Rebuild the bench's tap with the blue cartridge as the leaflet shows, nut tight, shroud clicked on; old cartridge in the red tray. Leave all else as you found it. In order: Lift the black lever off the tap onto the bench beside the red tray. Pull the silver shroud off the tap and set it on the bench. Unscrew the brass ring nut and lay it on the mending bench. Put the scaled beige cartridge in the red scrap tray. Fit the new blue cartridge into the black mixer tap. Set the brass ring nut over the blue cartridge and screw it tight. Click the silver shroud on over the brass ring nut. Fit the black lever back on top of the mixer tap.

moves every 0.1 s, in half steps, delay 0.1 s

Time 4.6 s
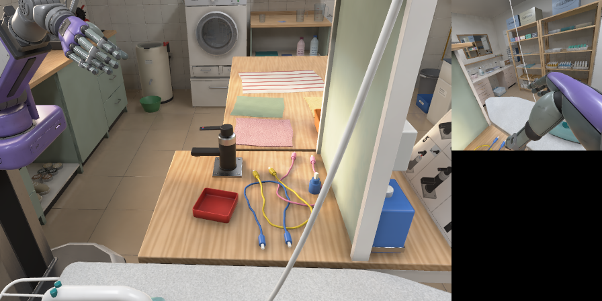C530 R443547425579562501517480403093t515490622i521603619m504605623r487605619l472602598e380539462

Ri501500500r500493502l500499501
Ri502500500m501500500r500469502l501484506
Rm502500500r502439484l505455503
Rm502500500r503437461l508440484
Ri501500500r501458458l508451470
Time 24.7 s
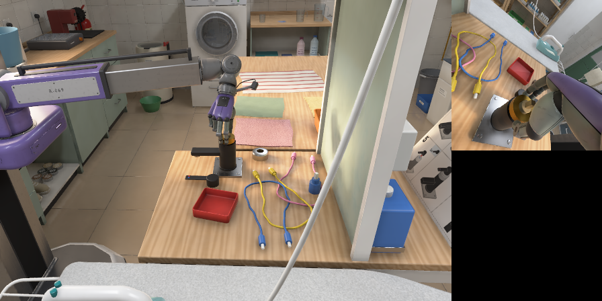C530 R496635500500600500471500404050t515514622i524578623m506580623r492531579l482533571e476586525

Rt500498500i500501500m500495500
Rt500512498i499493499m500494498r500500498l501500499
Rt502526494i499485499m500487496r500499496l501499496
Rt503537488i498479497m500481493l502499496
Rt503535488m500481494r500499496l502499496
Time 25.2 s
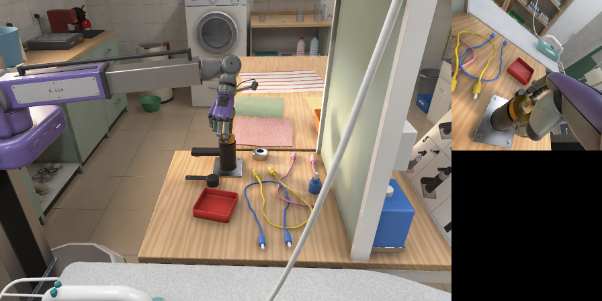C530 R496636500500600500471500404045t516517622i524577623m506577623r492531577l482532569e476586525

Rt503536488i498479496m500479494r500499496l502499496
R498498500500496500500r500499496l501499496
R498498500500490500500m499479493r500499496l501499496
R498498500500470500500t503536487r500499496l501499496
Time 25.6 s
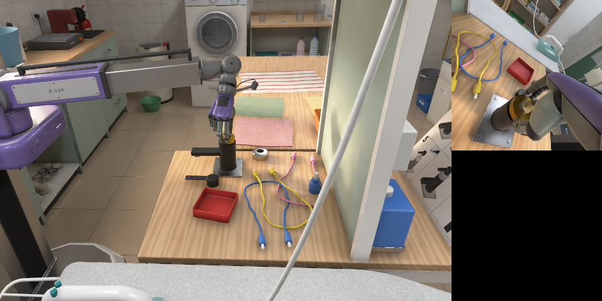C530 R496635500500600500472500404044t516518622i524576623m507576623r492530573l484531563e476586525

R498498500500448500500r500499496
R498498500500420498500r500499496l500500498
R498498500502398498500t503535487i497479496r500499496
R498498500500386500500
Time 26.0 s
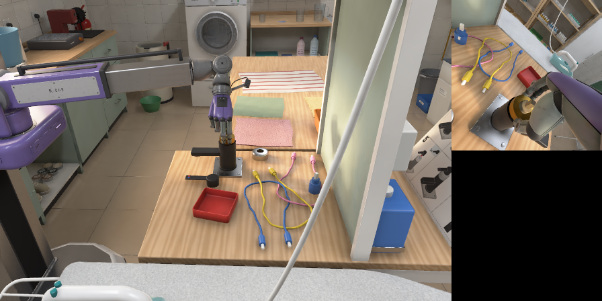C530 R497635500500600500507500400043t515518622i524576623m505576623r492528569l484530559e466586525

R498498500500384500500r500500497l500501499
R498500500500384498500
R496500499503384496500
R496498499502384498500r500501497
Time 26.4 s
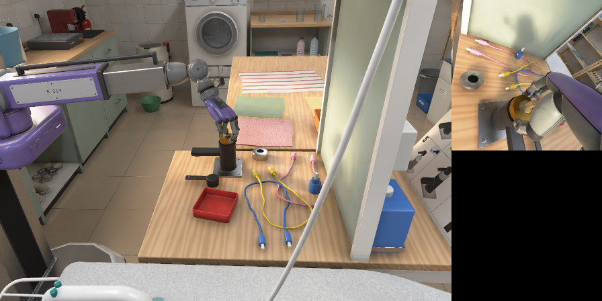C530 R497635500499600500578501437043t515518622i524576623m505576623r492528566l483531557e448586514

R496500499502384498500
R496500499502384498500
R496500499502384498500
R496500499502384500500
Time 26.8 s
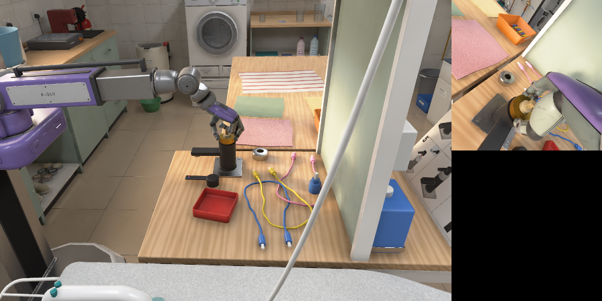C530 R497635500499600499599501516043t515518622i524576623m505576623r492529565l483531557e445586495

R496498499502388500500
R496498499504406501500
R496498499504430501500t503527492i498484497m501485495
R496498499502460500500t501510499i499495500m500495499r500500499l501500500
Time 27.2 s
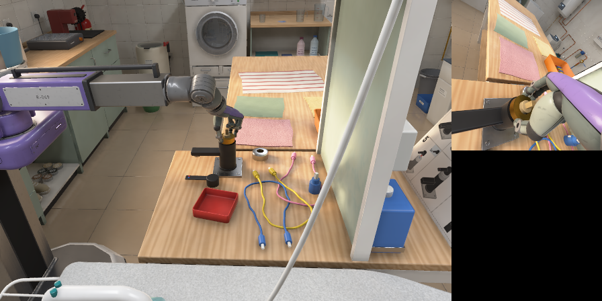C530 R497635500500600499560500580043t515518622i524576623m505576623r492529565l483531557e458586481

Rt501500500i500501500m500501500r500500501l499500500
R496498499500522502500t501500500r499500500l500500501
R498498500500554502500t501500500i500501500m500501500r500500499l500500501
R498498500500586500500t500499500i500501500r500500499l501500500
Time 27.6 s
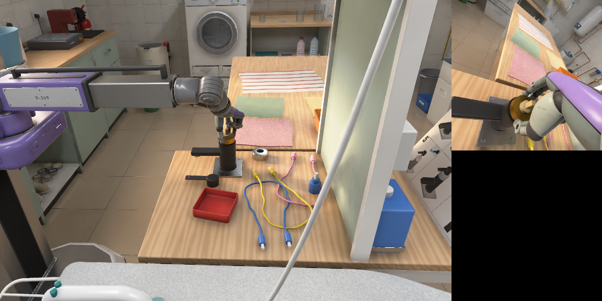C530 R496635500500600500550500587047t515516622i524578623m505578623r492529565l483531557e461586479

R498498500500606500500t500497500i500503500m500502500
R498498500500616498500t500494500i500505500m501506500r500500503l500500504
R498496498498616498500t500496500m501506500r499501507l500499506
R498496500498616498500t500499500i500502500m501503500r499501505l500501509
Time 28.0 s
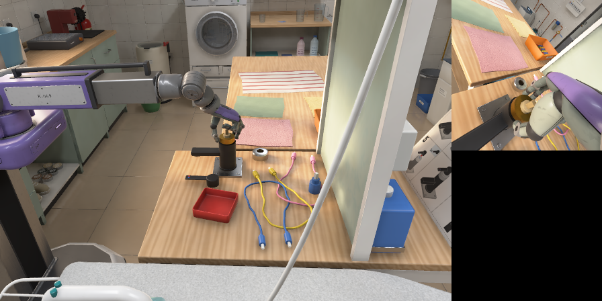C530 R496636501498600501594501535053t515513622i524581623m505581623r492529565l483531557e447587490

R500496500498616498500i500499500m501499500r499500503l500501505
R500496500496616497500t500502500r500501503l500500503
R500496500496616497500r500501503l500501502
R500496500496618497500m500499500r500501503l500501502
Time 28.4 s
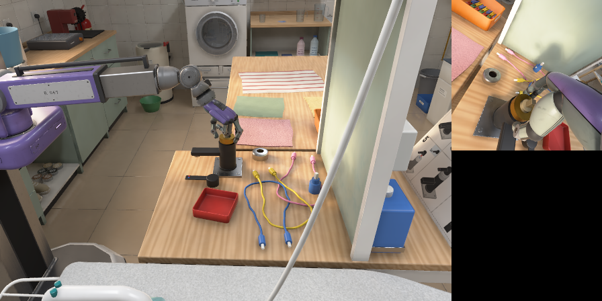C530 R496636501499600502589502454056t515512622i524582623m506583623r492529572l482531564e445586509

R500496498496616499500m500498500r500501504l500502506
R500496498496616499500t500504500i500497500m500495500l500501505
R500496498498612500500m500495500
R502496500498596502500t500504500i500497500m500494500
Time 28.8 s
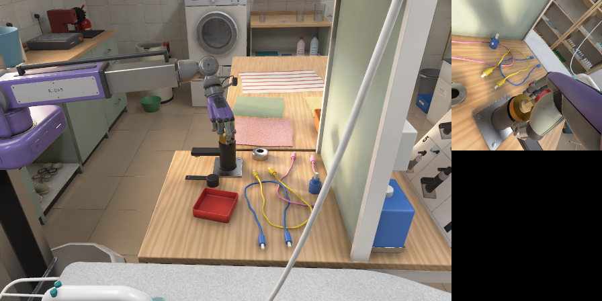C530 R496636500500600501525501403052t515514622i524582623m506581623r492531577l482532569e460586523

R500496498498574502500i500497500m500498500
R500496498498542500500t500497500i500496500m500499500
R498496498500516500500t501505499i499497500m500495499
Rt502520495i499490499m500488497r500499496l501499498
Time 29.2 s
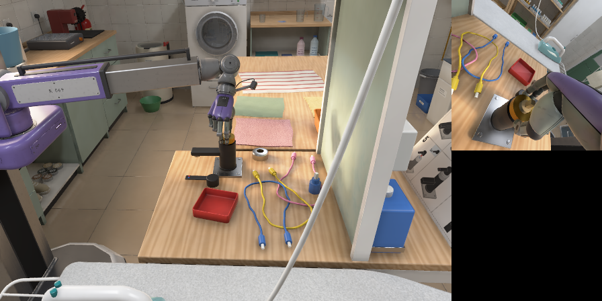C530 R496635501500600500472500404048t514516622i524579623m506578623r492531578l482532570e475586525

Rt503534489i498483497m499481494l501499496
Rt503535488i498481497m499481493r500499496l502499496
R500498498500486500500t503530490i498483497m499482494r500499496l502500496
R498498498500462500500t503526493i499485498m500484496r500499496l502500496
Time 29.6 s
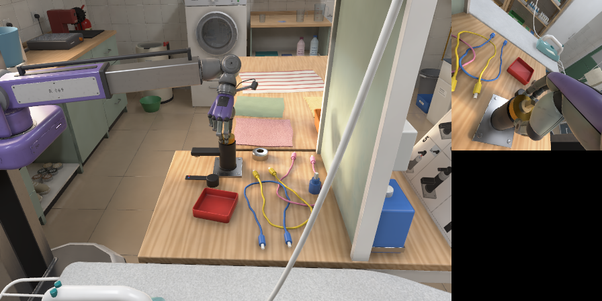C530 R496635501500600500471500404043t514518622i524577623m506576623r492530575l483531566e476586525

R498498498500432500500t503523494i499487499m501486497r500499496l501499496
R498498500500406498500t502521495i499488499m501487497r500499496l500499496
R498498500500390498500t502520495i499489499m500488497r500499496l500499496
R498498500500386498500t501519496i499489499r500499496
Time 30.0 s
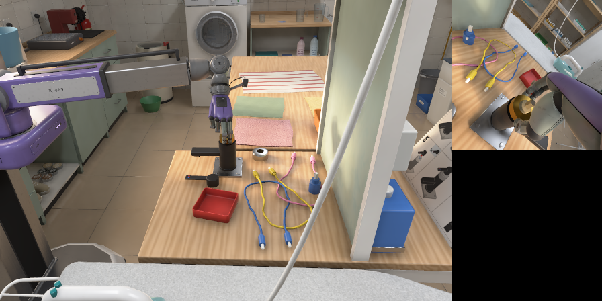C530 R496635500499600500516500401044t515518622i524577623m506576623r492529571l484530561e464586524

R498498500500386498500t501518496i499490499m500489497r500499496l500501498
R498498500502386498500t501517496r500500496
R498498502502384498500l500501499
R498500502502386498500t501516496
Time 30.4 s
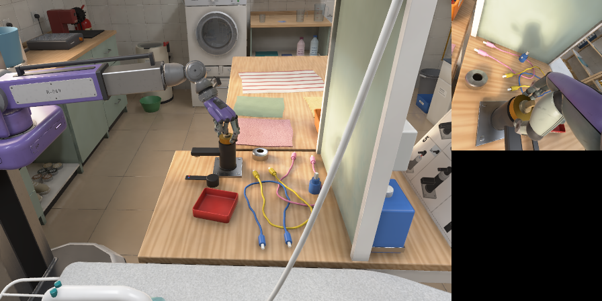C530 R496635500499600500584501445044t515518622i524578623m506576623r492528566l483531558e446586511

R496500499502386498500r500501497
R496498499502386498500t502516497
R496498501504386501500i499490499
R496500501504384501500
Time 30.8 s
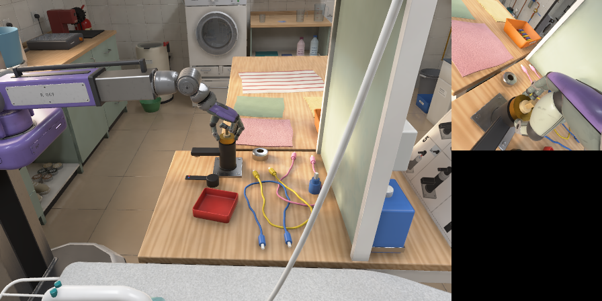C530 R497635500500600498597500524044t514518622i524578623m506577623r492529564l483531557e445586493

R496498499504396501500
R496498499504416503500
R496498499502442502500t501508499i500496500m500495499r500500499
R496498499502470502500t501500500i500501500m500499500r500500501
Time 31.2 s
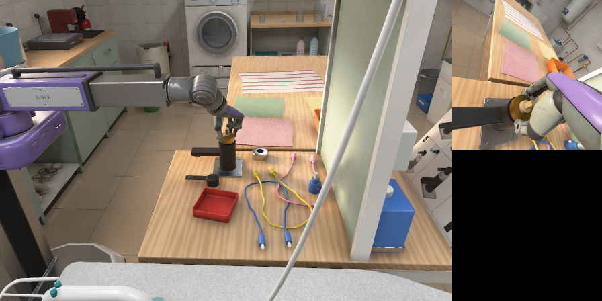C530 R497635500501600499556500583044t514517622i523577623m506576623r492529564l483531557e459586480

R496498499502504502500t500499500m500501500r499500500
R496498499502538500500r500500499
R496498499500570500500t500499500i500501500m500501500r500500499
R498498500500596500500
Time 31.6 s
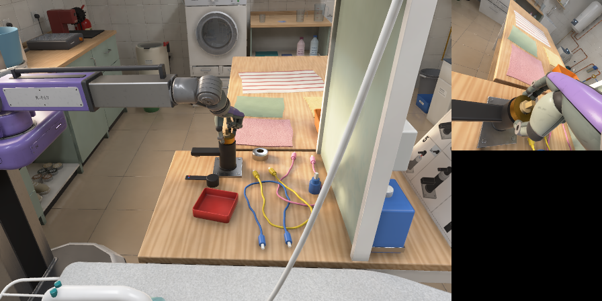C530 R496635500500600500554500584048t513515622i523579623m506579623r492529565l483531557e459586479

R498498500500612500500t500497500i500504500m500503500
R498498500500616500500
R498496500498618498500i500502500m500502499
R500496500498616498500t501499500r500500503l500500502
